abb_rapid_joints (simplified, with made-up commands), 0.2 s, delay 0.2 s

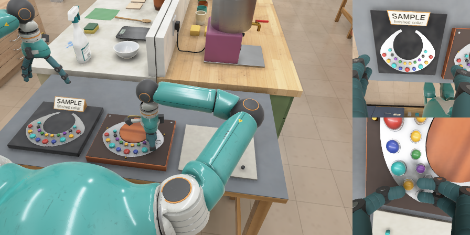R joints 112 57 -68 120 97 -93 72, 415 -84 47, 0 0 -100, 96 29 0, 16, tips 0 -17 129, 12 16 130, -12 16 131. L joints 142 84 -88 92 -65 105 -50, 499 304 231, 0 0 -100, 0 -100 0, 126, tips 0 75 145, 12 -74 147, -12 -74 147. Torso joints 372. Base. Camera -206 -265 757, 73 11 -67, 15 -99 0
T_ROB_R: MoveAbsJ [111.8,57.1,-67.6,119.9,97.2,-93.2,71.6], v10, fine, tool0;
T_ROB_R: g_MoveTo 16.3;
T_ROB_R: Set_thumb [0.0,-17.3,129.2];
T_ROB_R: Set_index [11.5,16.0,130.5];
T_ROB_R: Set_middle [-11.5,16.2,130.7];
T_ROB_L: MoveAbsJ [141.9,83.8,-88.1,91.9,-65.5,105.1,-49.7], v10, fine, tool0;
T_ROB_L: g_MoveTo 126.1;
T_ROB_L: Set_thumb [0.0,75.1,145.4];
T_ROB_L: Set_index [11.5,-74.0,146.6];
T_ROB_L: Set_middle [-11.5,-74.0,146.6];
Set_torso [371.7];
Set_base [0.0,0.0,0.0];

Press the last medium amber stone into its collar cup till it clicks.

T_ROB_R: MoveAbsJ [110.8,56.0,-68.4,117.7,95.5,-92.7,70.0], v50, fine, tool0;
T_ROB_R: Set_thumb [0.0,-17.5,129.3];
T_ROB_R: Set_index [11.5,16.1,130.4];
T_ROB_R: Set_middle [-11.5,15.5,130.5];
T_ROB_L: MoveAbsJ [141.8,83.7,-88.1,91.7,-65.5,105.1,-49.8], v10, fine, tool0;
Set_base [0.2,0.1,0.0];
